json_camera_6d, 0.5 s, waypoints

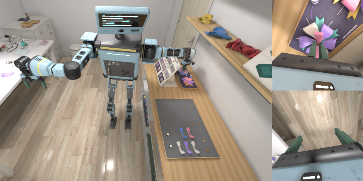R -739 -29 1020, -8 72 69, 100 9 3, 110. L 568 -252 1644, -8 72 69, -90 25 -36, 11. Base. Camera 969, 8 -72 -69
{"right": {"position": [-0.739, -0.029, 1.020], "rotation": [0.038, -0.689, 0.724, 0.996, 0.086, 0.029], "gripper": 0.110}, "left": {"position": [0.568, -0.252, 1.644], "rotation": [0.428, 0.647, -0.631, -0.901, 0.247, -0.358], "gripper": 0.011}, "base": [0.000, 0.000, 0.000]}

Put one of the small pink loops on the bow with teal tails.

{"right": {"position": [-0.739, -0.029, 1.020], "rotation": [0.038, -0.689, 0.724, 0.996, 0.086, 0.029], "gripper": 0.110}, "left": {"position": [0.567, -0.246, 1.649], "rotation": [0.428, 0.648, -0.631, -0.901, 0.247, -0.358], "gripper": 0.000}, "base": [0.000, 0.000, 0.000]}
